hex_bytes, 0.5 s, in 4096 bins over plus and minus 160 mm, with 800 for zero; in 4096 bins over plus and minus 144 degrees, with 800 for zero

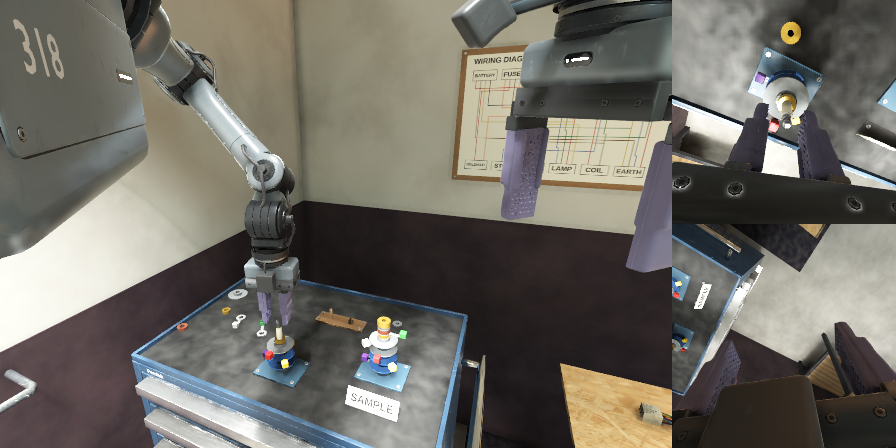R 171 87 244, 0 100 0, 31 0 -95, 94. L -131 410 620, 0 100 0, 98 0 -17, 30. Base. Camera 542, -1 33 94, 100 3 0

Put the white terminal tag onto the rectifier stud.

800800800800800800000AA24868C67FF8017E5AD5800800800
